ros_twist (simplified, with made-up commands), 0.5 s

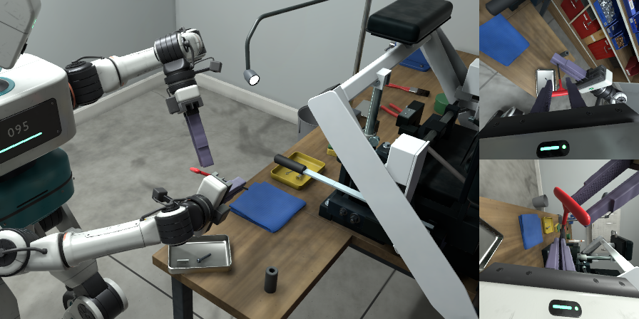R 509 294 915, -14 95 -26, 24 29 93, 4. L 440 261 969, 53 -17 -83, 65 -55 53, 35. Camera 1056 -463 1632, -48 67 -57, 80 60 4

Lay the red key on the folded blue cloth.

right_twist: {linear: {x: 0.000, y: 0.000, z: 0.000}, angular: {x: 0.00, y: 0.00, z: 0.00}}
right_gripper: {position: 0.000}
left_twist: {linear: {x: 0.024, y: -0.006, z: -0.037}, angular: {x: 0.00, y: 0.00, z: 0.00}}
left_gripper: {position: 0.035}
